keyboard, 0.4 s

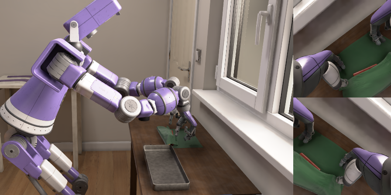R 190 540 1378, -37 93 -4, 92 38 10, 33, tips 15 22 124, 24 71 126, 6 70 125, -10 40 66. L 172 540 1549, -37 93 -4, -92 -38 -9, 34, tips 15 -22 124, 24 -71 126, 6 -71 125, -10 -40 66. Base. Camera 584, 1 25 97, 100 -3 0

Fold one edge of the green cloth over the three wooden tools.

R> d11 r10 w1 l5 L> d11 r10 w1 i1 l4
